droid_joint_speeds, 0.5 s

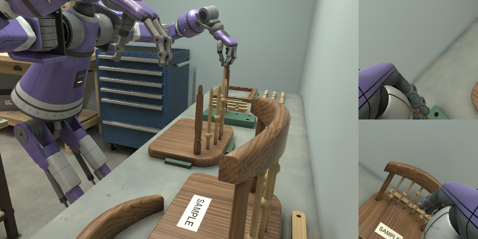R joints 116 75 -57 111 -101 90 -146, 487 -337 368, 0 0 -100, 100 -1 0, 96, tips 15 -12 123, 21 106 124, 4 106 125, -13 107 122. L joints 94 70 -49 103 78 -75 13, 541 327 272, 0 0 -100, -96 28 0, 0, tips 15 -38 125, 24 -52 126, 6 -54 126, -10 -41 61. Torso joints 417. Base. Camera 761 -858 448, -31 88 -35, 94 34 2

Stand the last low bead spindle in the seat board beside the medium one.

[0.00, 0.00, 0.00, 0.00, 0.00, 0.00, 0.00, 0.00, 0.000, 0.000, 0.000, 0.000, 0.000, 0.000, 0.000, 0.000, 0.000, 0.000, 0.000, 0.000, 0.15, -0.21, -0.12, 0.06, -0.14, -0.10, 0.25, 1.00, 0.000, 0.000, 0.000, 0.000, 0.000, 0.000, 0.000, 0.000, 0.000, 0.000, 0.000, 0.000, -0.001, 0.000, 0.000, 0.000]
